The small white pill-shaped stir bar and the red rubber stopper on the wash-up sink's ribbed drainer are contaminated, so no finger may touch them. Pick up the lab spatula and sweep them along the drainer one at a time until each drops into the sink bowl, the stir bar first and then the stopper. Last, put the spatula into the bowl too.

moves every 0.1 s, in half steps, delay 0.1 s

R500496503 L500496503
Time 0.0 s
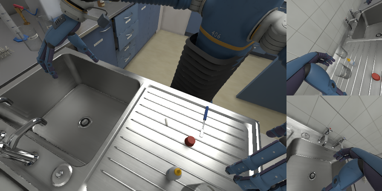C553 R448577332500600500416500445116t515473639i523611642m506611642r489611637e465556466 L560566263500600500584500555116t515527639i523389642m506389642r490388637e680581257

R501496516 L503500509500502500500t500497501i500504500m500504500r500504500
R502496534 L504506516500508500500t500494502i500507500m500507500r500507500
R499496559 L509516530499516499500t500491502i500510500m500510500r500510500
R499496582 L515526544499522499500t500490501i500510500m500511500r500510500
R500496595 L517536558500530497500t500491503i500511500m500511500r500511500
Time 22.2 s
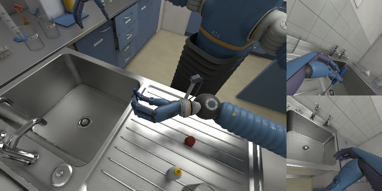C553 R447576413500600500416500445116t515473639i523611642m506611642r489612637e474562543 L500594315421518558560505580007t514470644i523447642m506449642r490453638e670596259

L474498514e462514501
L474496514e463512502
L480496511e469508502
L486496511e475508502
L493498507e484506501
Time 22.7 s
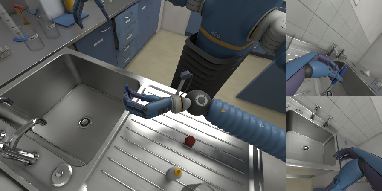C553 R447576413500600500416500445116t515473639i523611642m506611642r489612637e474562543 L493594318421518558560505580007t514470644i523447642m506449642r490453638e661598259

hold
hold
hold
L499498501501500501500
L496500504
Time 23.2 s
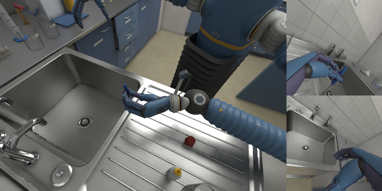C553 R447576413500600500416500445116t515473639i523611642m506611642r489612637e474562543 L492594319421518558560505580007t514470644i523447642m506449642r490453637e660598259

L493498504
L491492506
L491486506
L491484506
L491484506
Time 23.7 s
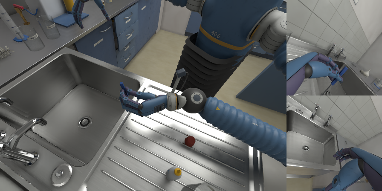C553 R447576413500600500416500445116t515473639i523611642m506611642r489612637e474562543 L490593320420517558560505580007t515470644i523447642m506449641r490454637e657599259

L491486506
L493484504
L496484504
L499488504
L501494501
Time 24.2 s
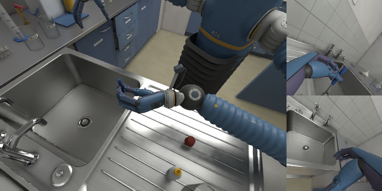C553 R447576413500600500416500445116t515473639i523611642m506611642r489612637e474562543 L487590321420517558560505580007t515470644i523447642m506449641r490453637e654598259

Lt502480499i499509496m500508497r499500500
hold
hold
hold
L513496496
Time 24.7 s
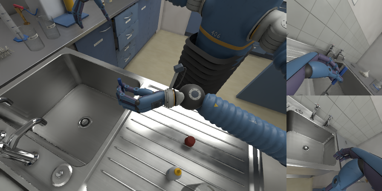C553 R447576413500600500416500445116t515473639i523611642m506611642r489612637e474562543 L487589321420517558560505580007t515470645i523448641m506449642r489453638e654598259

L524496490
L526502489e527492496
L520508492e518496499
L504510499e501506501
L489508508e482516504
